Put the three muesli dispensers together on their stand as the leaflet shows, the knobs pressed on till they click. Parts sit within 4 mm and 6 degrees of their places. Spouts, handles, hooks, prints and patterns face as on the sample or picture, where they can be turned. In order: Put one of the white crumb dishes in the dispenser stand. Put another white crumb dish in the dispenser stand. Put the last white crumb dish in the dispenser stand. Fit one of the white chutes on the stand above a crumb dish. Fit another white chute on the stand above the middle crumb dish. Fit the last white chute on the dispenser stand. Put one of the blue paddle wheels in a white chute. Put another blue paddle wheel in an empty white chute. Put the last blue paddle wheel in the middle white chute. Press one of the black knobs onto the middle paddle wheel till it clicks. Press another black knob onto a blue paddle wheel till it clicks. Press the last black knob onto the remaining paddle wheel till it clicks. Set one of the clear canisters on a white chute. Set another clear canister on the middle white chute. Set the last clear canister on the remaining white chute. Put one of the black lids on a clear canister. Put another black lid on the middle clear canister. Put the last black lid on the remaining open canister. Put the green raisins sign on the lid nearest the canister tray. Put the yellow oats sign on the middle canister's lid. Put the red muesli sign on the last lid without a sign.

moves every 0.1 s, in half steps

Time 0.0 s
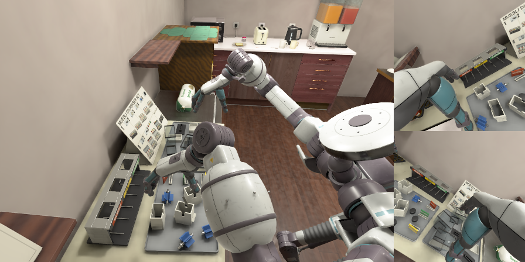C536 R517637473500600500400500502119t521486652i530630654m506630655e603642552 L483646365500600501600500499119t522514652i530370654m506370654e550637266

hold
R500494500e492504497 L500494500e493510504
R502480499e479508495 L503480501e482524513
R502464499e471502492 L503464501e476526523
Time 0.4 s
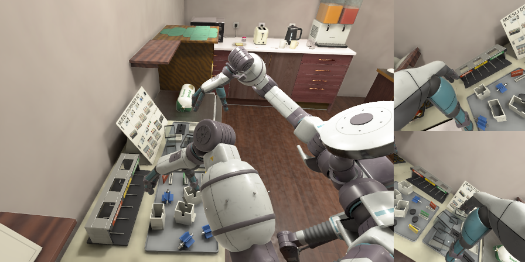C536 R517635473500600500400500502119t521486652i530630654m506630655e601643551 L483644365499600501600501499119t522514652i530370654m506370654e549639268

R500452500e470492490 L500450500e476514528
R500442500501500502500e468482485 L500440500498500501500e480504532
R503450501e476482488 L500450500e487496527
R502452499e479476488 L501454502e489490523
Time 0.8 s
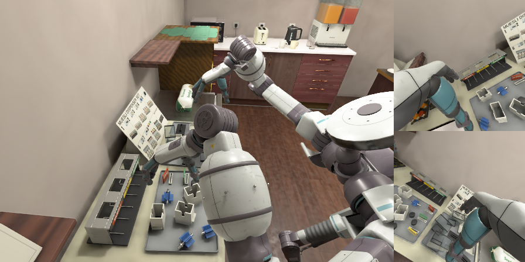C536 R518623473499600500400499502119t521486652i530630654m506630655e595640549 L483632365499600500600501499119t522514652i530370654m506370654e544640273

R500454500e484472490 L500454500500500500500e492486520
R498454501e486470489 L500454500e491486522
R500464500e489474492 L500464500e495490521
R500466500e489476492 L498468501e492494524
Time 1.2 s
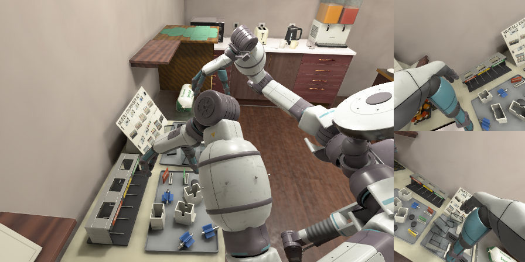C536 R518614473499600500400499502119t521486652i530630654m506630655e592635547 L483623365499600501600501499119t522514652i530370654m506370654e543638278

R497474499e495476494 L498474501e494498523
R496488500501500497500e493490495 L496490502e492514524
R497502499e493502495 Le492520520
L497504499
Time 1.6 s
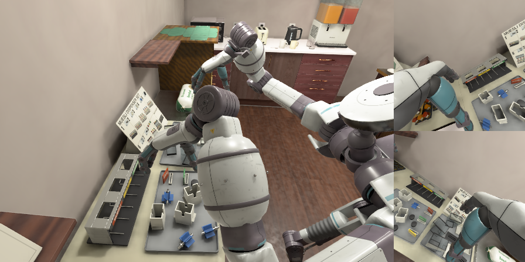C536 R517612473500600500400500502119t521486652i530630654m506630655e591632546 L483621365499600501600501499119t522514652i530370654m506370654e541640282

hold
hold
hold
B500499500
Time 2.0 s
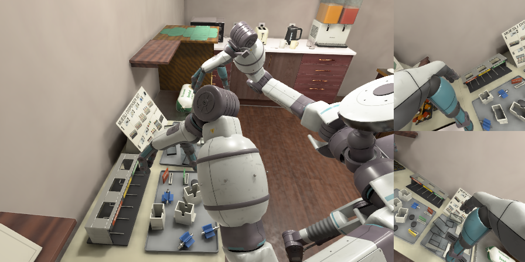C536 R517612473500600500400500502119t521486652i530630654m506630655e591632546 L483621365499600501600501499119t522514652i530370654m506370654e541640282

B501496500
B502491499
B503487498
B504483498
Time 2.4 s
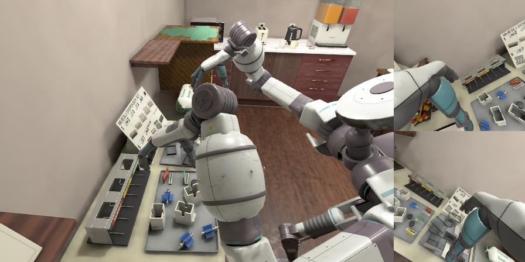C536 R516612477500600501400500502119t521486652i530630654m506630655e590632549 L482621369499600501600501498119t522514652i530370654m506370654e540640286

B505479498
B506476498
B507473497
B507470497
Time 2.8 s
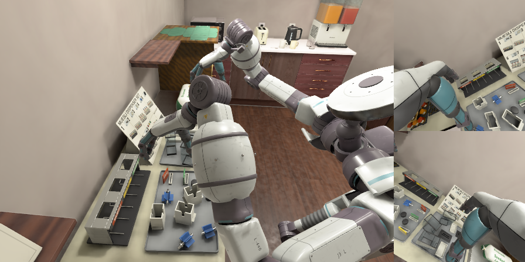C536 R515612489500600501400500503119t521486652i530630654m506630655e589632559 L479621381499600501600501498119t522514652i530370654m506370654e537640296

R499500503 B508467497
B509465497
B509463496
B509461496
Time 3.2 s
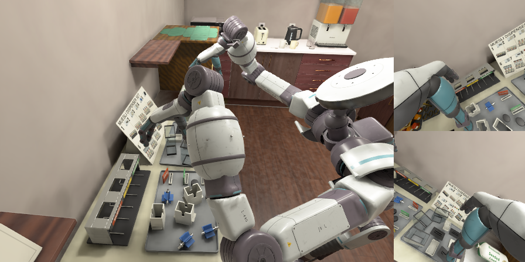C536 R512612505500600500400500504119t521486652i530630654m506630655e588632574 L476621398499600501600501497119t522514652i530370654m506370654e533640312

B509460496
B510460496
B510460496
B510460496
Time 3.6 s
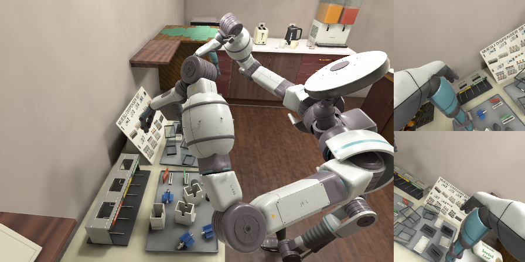C536 R510612524500600500400500505119t521486652i530630654m506630655e586632592 L472621417499600501600501495119t522514652i530370654m506370654e529640330

B509460496
B509461496
B509463496
B508465496
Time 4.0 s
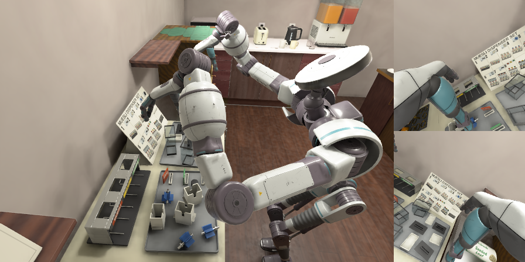C536 R508612542500600500400500506119t521486652i530630654m506630655e585632609 L469621436499600500600501494119t522514652i530370654m506370654e525640348

B508468496
B507470497
B507473498
B506476498
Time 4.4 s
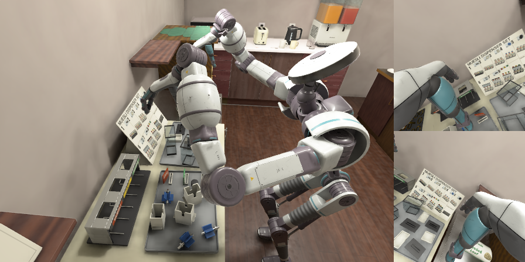C536 R507612555500600500400500507119t521486652i530630654m506630655e584632622 L467621449499600500600501494119t522514652i530370654m506370654e521640362

B505480498
B504484498
B503488499
B502492499
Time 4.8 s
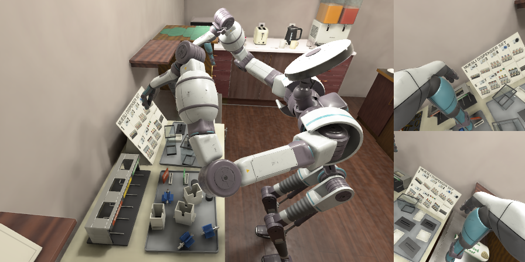C536 R506612562500600500400500507119t521486652i530630654m506630655e584632630 L466621456499600500600501493119t522514652i530370654m506370654e520640370

B501496499
hold
hold
hold
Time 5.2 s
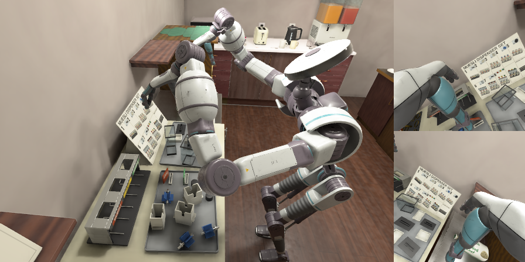C536 R506612563500600500400500507119t521486652i530630654m506630655e584632631 L466621457499600501600501493119t522514652i530370654m506370654e519640371

Li499500500m500503500
Li497500500m500524497
Li494500500m501558479
Li493500499m502569450
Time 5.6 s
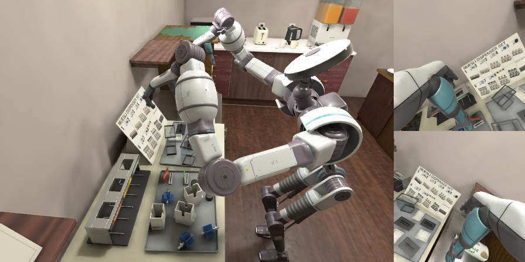C536 R506612563500600500400500507119t521486652i530630654m506630655e584632631 L466621457499600501600501493102t522514652i526371653m506412644e519640371

Lm502549445
Lm502520460
hold
Lm500501494
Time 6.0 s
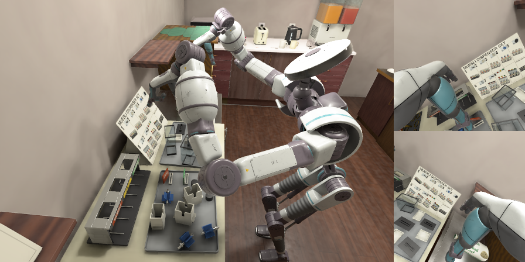C536 R506612563500600500400500507119t521486652i530630654m506630655e584632631 L466621457499600501600501493083t522514652i522375654m509446595e519640371

Lt500499500i499501500m500500498
L504506507497496499500t500496501i499504500e501488497
L510514515497488499500t500493501i500507500e501476497
L518524527495478498500t500491501i500507499e499460503
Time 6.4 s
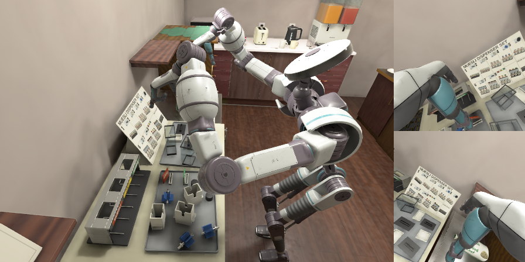C536 R506612563500600500400500507119t521486652i530630654m506630655e584632631 L466622459500600499600500496076t522510653i521381656m508446593e519637371

L525534537492470497500t500489501i500507499e501434506
L529540544489466496500t500489500i500507499e504406512
L529542544488464495500t500489500i500508500e505394518
L529544544488464495500t500489500i500510500e506394530
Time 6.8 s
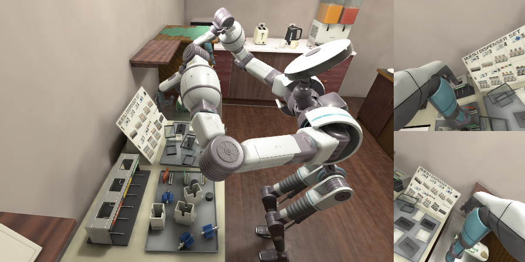C536 R506612563500600500400500507119t521486652i530630654m506630655e584632631 L473632468504600492597498523056t522495653i522392655m508446593e520621373

L528542542489464496500t500489500i500505500e506396544
L526538543489464496500t500496500i500505500e506400557
L529542544489464496500t500497500i500503500e506408566
L529544544489464496500t500497500e506418575
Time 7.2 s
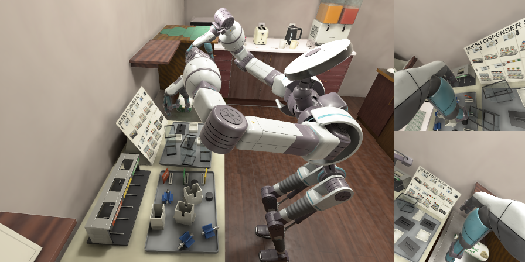C536 R506612563500600500400500507119t521486652i530630654m506630655e584632631 L478639475509599486589498545046t522488653i522398655m508446593e521601384

L529540544489464496500t500493500i501507500m500500499e507426581
L526542543490464494500t500501500i499500500m500500499e507438586
L526540543490464494500t500499500i500499500m501500500e507450586
L526542543492464493500i499497500m500500501e505464585
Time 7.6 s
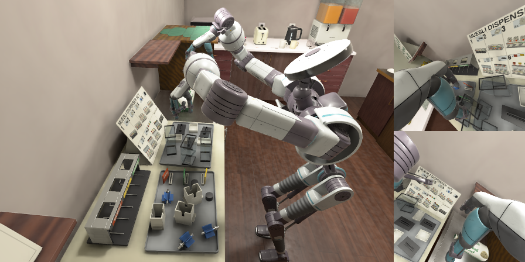C536 R506612563500600500400500507119t521486652i530630654m506630655e584632631 L485649485518597482572499569043t522486653i521399655m509446593e522587401

L526542543493464490500e503476581
L525542541495464489500e503484577
L527544540495466489500e502492575
L528544542495466489500e501500573
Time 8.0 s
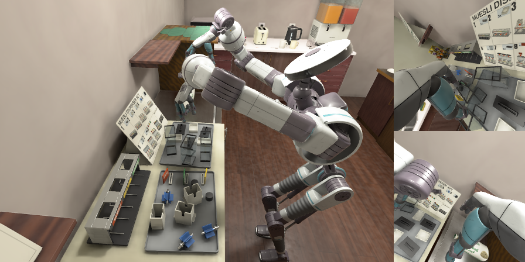C536 R506612563500600500400500507119t521486652i530630654m506630655e584632631 L491658494529594484552498585042t522485653i521399655m508446593e523584418

L526540543495464489500e501504573
L525542541495464489500e499512565
L525542541495464489500e499516561
L527546540496464488500e497522557
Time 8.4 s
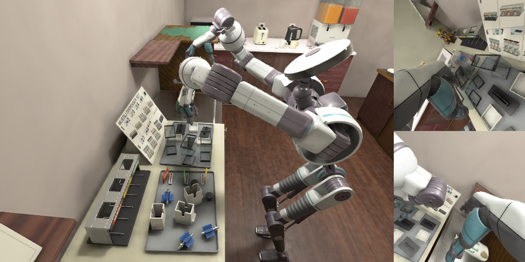C536 R506612563500600500400500507119t521486652i530630654m506630655e584632631 L497667503540591490528498596042t522485653i521399655m508446593e523586432

L527546540495464489500e496528554
L522556531496470491500e487544536
L515572521497480495500e475566517
L508588512500490496500e468584503
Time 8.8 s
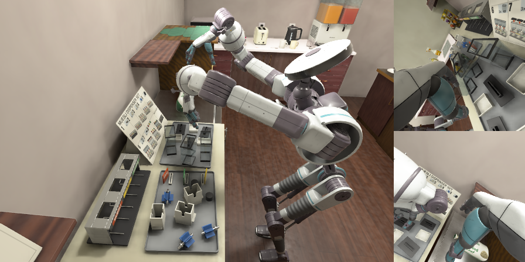C536 R506612563500600500400500507119t521486652i530630654m506630655e584632631 L501680509546589496510500600042t522485653i521399655m508446593e520595440

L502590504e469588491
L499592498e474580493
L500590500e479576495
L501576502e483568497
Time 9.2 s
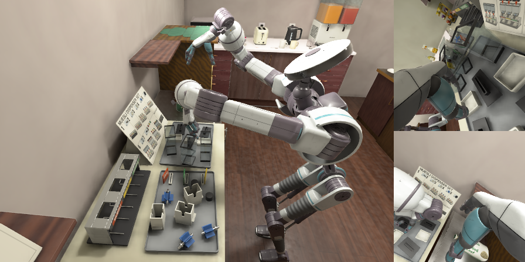C536 R506612563500600500400500507119t521486652i530630654m506630655e584632631 L501699509547588496509499600042t522485653i521399655m508446593e514612439

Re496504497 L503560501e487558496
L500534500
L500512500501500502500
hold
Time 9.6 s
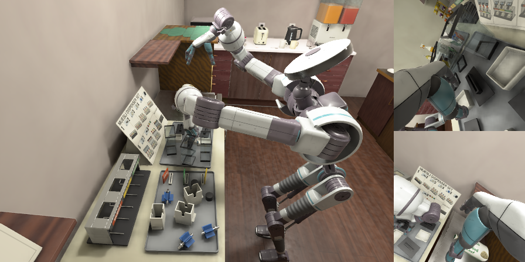C536 R506612563500600500400500507119t521486652i530630654m506630655e584633631 L501705509547588496509499600042t522485653i521399655m508446593e513620439

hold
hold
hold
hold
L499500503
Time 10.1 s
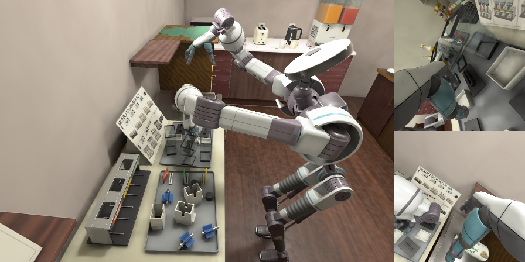C536 R506612563500600500400500507119t521486652i530630654m506630655e584633631 L501705509546589496509499600042t522485653i521399655m508446593e513620439

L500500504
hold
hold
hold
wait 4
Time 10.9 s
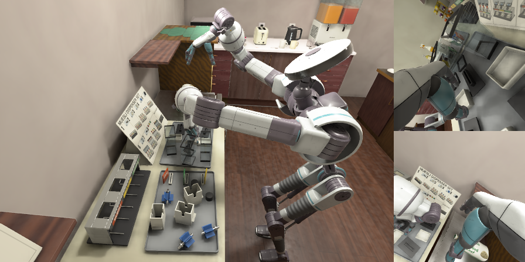C536 R506612563500600500400500507119t521486652i530630654m506630655e584633631 L501705510546589496509499600042t522485653i521399655m508446593e513620439

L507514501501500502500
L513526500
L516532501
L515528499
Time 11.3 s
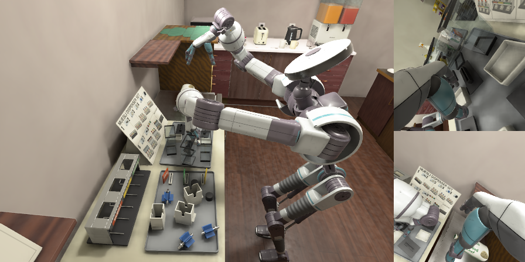C536 R506612563500600500400500507119t521486652i530630654m506630655e584633631 L504710510546589497509499600042t522485653i521399655m508446593e513622439

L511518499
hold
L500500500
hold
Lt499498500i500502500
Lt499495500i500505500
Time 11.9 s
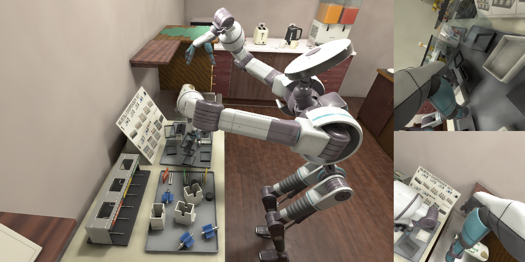C536 R506612563500600500400500507119t521486652i530630654m506630655e584633631 L505711510546589497509499600041t521484653i521400655m508446593e512623439

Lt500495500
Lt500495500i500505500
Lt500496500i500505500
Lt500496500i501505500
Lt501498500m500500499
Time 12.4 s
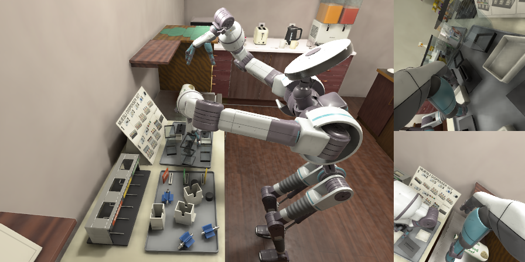C536 R506612563500600500400500507119t521486652i530630654m506630655e584633631 L505711510546589497509499600033t521479654i521405655m508446593e512623439

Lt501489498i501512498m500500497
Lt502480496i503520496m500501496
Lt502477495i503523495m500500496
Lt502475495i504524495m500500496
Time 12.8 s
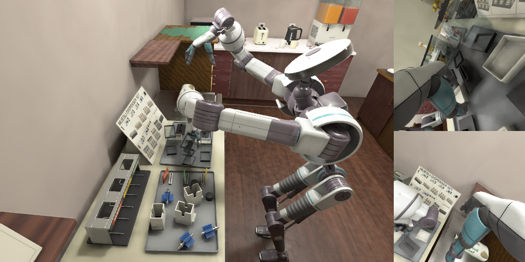C536 R506612563500600500400500507119t521486652i530630654m506630655e584633631 L505711510546589497509499600031t522477653i522407654m509446590e512623439

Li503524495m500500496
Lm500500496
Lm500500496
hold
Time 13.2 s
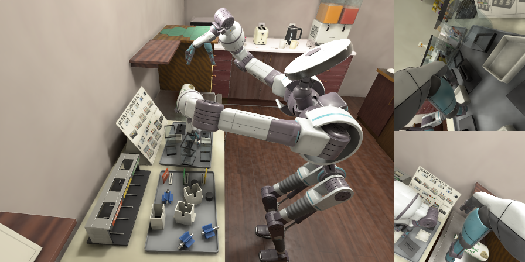C536 R506612563500600500400500507119t521486652i530630654m506630655e584633631 L505711510546589497509499600031t522477653i522407654m509446585e512623439

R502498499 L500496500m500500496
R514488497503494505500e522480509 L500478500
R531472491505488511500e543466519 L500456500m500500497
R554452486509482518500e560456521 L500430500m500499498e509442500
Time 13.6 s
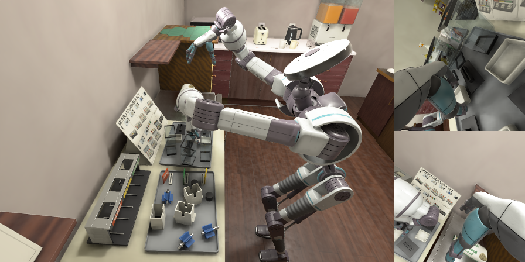C536 R508610562497600502400497504119t521486652i530630654m506630655e588629633 L504707510546589497509499600031t522477653i522407654m509446581e512621438

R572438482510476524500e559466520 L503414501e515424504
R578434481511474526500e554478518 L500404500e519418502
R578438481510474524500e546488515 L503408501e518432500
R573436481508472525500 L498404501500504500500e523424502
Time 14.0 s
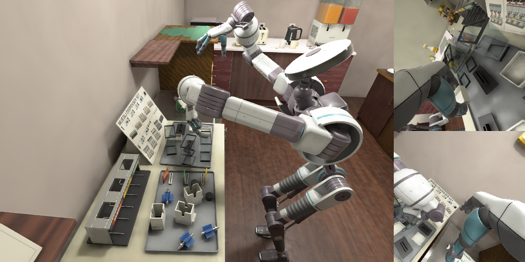C536 R523597559478597508403480485119t521486652i530630654m506630655e598624636 L505689510545589497509499600031t522477653i522407654m509445579e516605438

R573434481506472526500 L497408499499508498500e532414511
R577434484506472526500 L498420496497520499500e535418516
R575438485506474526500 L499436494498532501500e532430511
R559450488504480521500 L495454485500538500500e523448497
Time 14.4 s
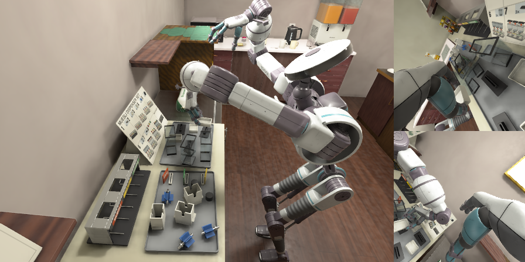C536 R537583555458591507414463466119t521486652i530630654m506630655e608623639 L504672509544589490522500597031t522477653i522407654m509445579e522589440

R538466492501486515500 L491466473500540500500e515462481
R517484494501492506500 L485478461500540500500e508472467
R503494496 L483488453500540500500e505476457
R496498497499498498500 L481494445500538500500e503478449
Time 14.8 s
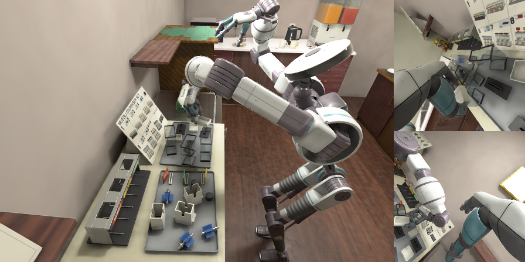C536 R542578554452587505419458460119t521486652i530630654m506630655e611623640 L502667502540589478549500587031t522477653i522407654m509445579e525582434

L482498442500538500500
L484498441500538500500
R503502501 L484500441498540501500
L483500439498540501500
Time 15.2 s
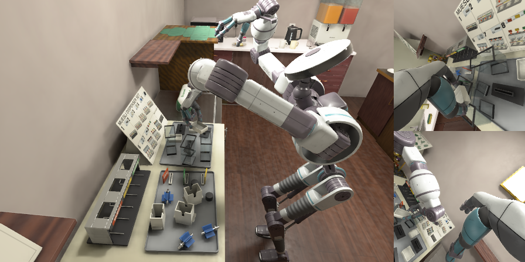C536 R542578554452588505419458459119t521486652i530630654m506630655e611623640 L498666489532589467571500570031t522477653i522407654m509445579e525579421

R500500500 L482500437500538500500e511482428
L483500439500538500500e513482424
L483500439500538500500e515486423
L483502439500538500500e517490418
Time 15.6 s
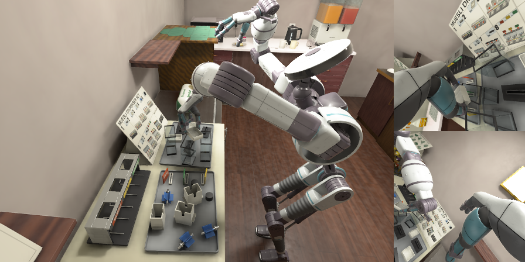C536 R542578554452588505419458459119t521486652i530630654m506630655e611623640 L494667476522589459588500547031t522477653i522407654m509445579e528576406

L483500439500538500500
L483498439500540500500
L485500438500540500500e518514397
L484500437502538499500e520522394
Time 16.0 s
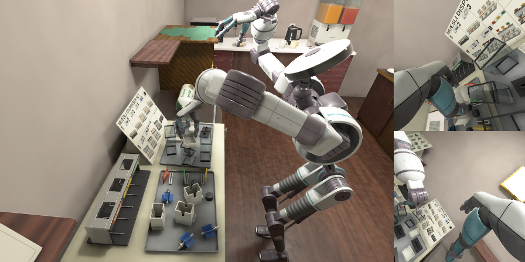C536 R542578554452588504419458459119t521486652i530630654m506630655e611623640 L490666463509588454598501521031t522477653i522407654m509445579e532576387

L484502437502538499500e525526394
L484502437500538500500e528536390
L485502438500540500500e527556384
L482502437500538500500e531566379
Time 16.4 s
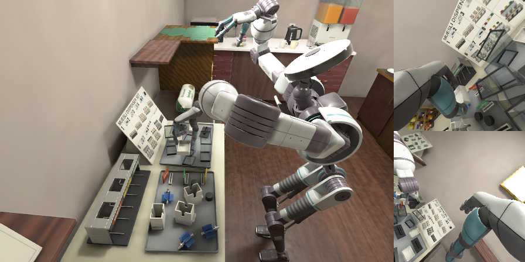C536 R542578554452588504419458459119t521486652i530630654m506630655e611623640 L486667450496588453600500493031t522477653i522407654m509445579e537584365

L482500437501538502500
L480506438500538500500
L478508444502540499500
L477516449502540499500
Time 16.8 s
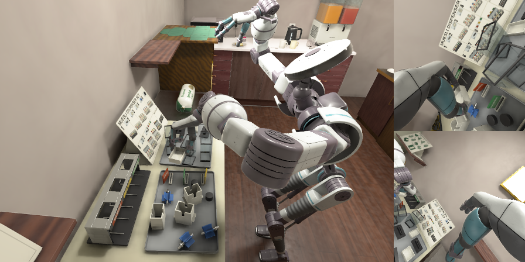C536 R542578554452588505419458459119t521486652i530630654m506630655e611623640 L481668437484588456594500465031t522477653i522407654m509445579e547595343

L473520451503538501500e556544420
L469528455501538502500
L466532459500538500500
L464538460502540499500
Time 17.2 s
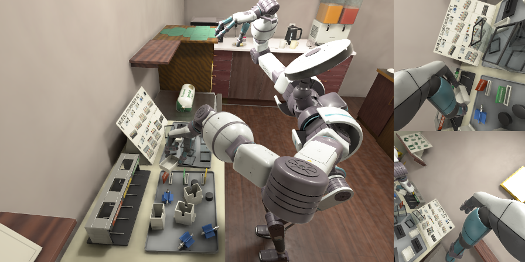C536 R542578554452588505419458459119t521486652i530630654m506630655e611623640 L475673428472588462581500441031t522477653i522407654m509445579e557604329

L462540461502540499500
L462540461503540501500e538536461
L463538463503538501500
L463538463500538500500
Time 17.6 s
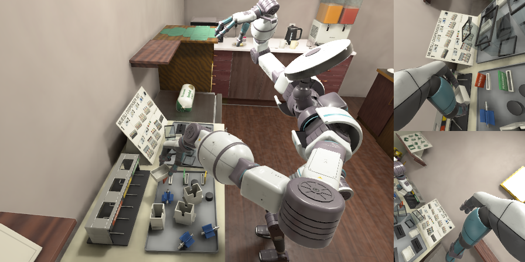C536 R542578554452588505419458459119t521486652i530630654m506630655e611623640 L467681420462588472561501421031t522477653i522407654m509445579e565612321

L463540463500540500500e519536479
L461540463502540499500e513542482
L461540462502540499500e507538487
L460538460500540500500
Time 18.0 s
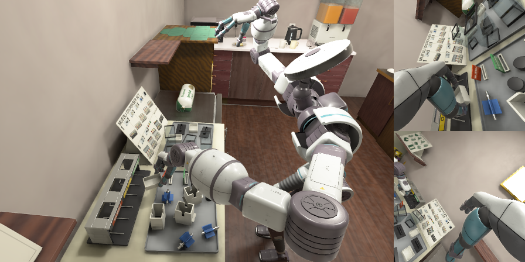C536 R542578554452588505419458459119t521486652i530630654m506630655e611623640 L459689413456589484536501407031t522477653i522407654m509445579e567619318

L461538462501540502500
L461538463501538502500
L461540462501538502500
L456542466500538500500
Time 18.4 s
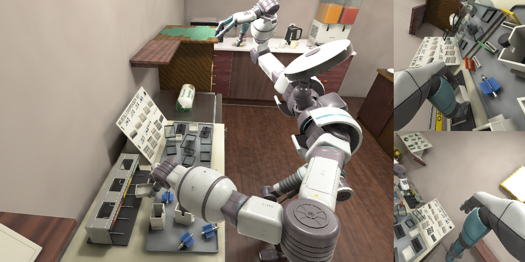C536 R542578554452588505419458459119t521486652i530630654m506630655e611623640 L452696407453588495513501401031t522477653i522407654m509445579e565627318

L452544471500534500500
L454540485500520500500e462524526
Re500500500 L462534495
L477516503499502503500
